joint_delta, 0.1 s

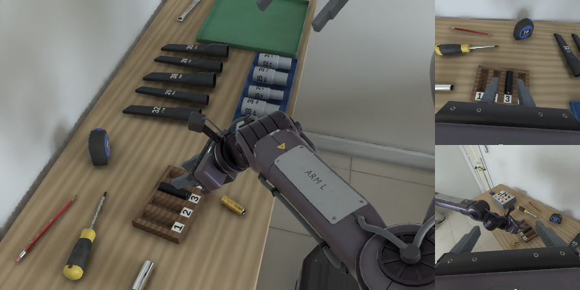R joints 72 43 -44 139 -67 -16 -56, 404 42 389, 45 77 -46, 82 -56 -13, 110. L joints 74 62 -96 116 -34 -41 -65, 553 194 103, 68 -10 -72, -13 -99 2, 36. Torso joints 731. Camera 354 698 758, 17 -66 -73, -97 -26 0

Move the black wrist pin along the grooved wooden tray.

R500500500500500500500500 L485472487466538499466500
